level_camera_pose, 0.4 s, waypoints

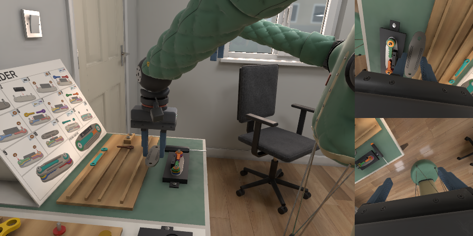R 143 76 916, 0 100 0, 34 0 94, 110. L -50 306 614, 0 100 0, -100 0 8, 33. Base. Camera 1190, 1 32 95, 100 -4 0
R536519479500600500534500594110 L487577404500600500400500508033 B500500500

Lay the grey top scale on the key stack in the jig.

L503579410500600500400500508001
